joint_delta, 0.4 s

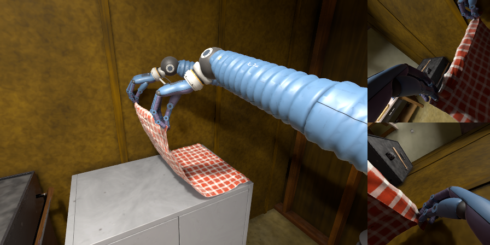R joints -44 135 60 54 102 -43 -10, 1012 -601 1249, 41 -23 -88, 90 24 36, 0, tips 15 33 144, 24 47 143, 7 48 143, -11 41 138. L joints 130 -1 -92 65 73 -78 66, 845 -253 1249, 25 -1 -97, -97 5 -25, 0, tips 14 -33 144, 24 -46 142, 6 -46 143, -10 -42 138. Torso joints 233. Camera 796 334 1455, -2 -94 -33, -100 2 -1

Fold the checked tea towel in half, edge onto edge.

R494487473535478505539501t501514499i498492496m499494497r500501500 L478503489527499491534501t502485499i498508496m500505497r500500500
